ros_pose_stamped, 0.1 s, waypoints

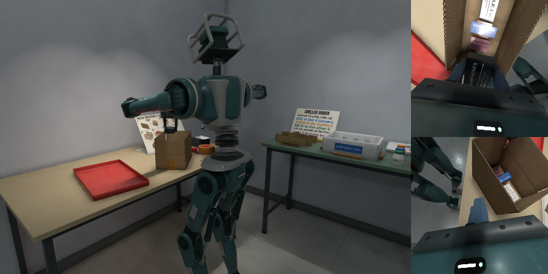R 325 -233 230, 0 67 -74, 94 25 23, 0. L 398 -19 240, 0 0 -100, -81 -58 0, 55. Base. Camera -720 956 552, 63 -74 -24, -76 -65 0
right_pose: {position: {x: 0.3246, y: -0.2334, z: 0.2304}, orientation: {x: -0.537, y: -0.764, z: -0.294, w: 0.204}}
right_gripper: {position: 0.0000}
left_pose: {position: {x: 0.3979, y: -0.0190, z: 0.2397}, orientation: {x: -0.890, y: 0.456, z: 0.000, w: 0.002}}
left_gripper: {position: 0.0545}
base: {forward: 0.0000, left: 0.0000, turn_left: 0.000}

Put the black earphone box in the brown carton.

right_pose: {position: {x: 0.3245, y: -0.2337, z: 0.2305}, orientation: {x: -0.541, y: -0.763, z: -0.291, w: 0.202}}
left_pose: {position: {x: 0.3979, y: -0.0190, z: 0.2344}, orientation: {x: -0.891, y: 0.453, z: 0.000, w: 0.004}}
left_gripper: {position: 0.0445}
base: {forward: 0.0001, left: 0.0000, turn_left: 0.000}
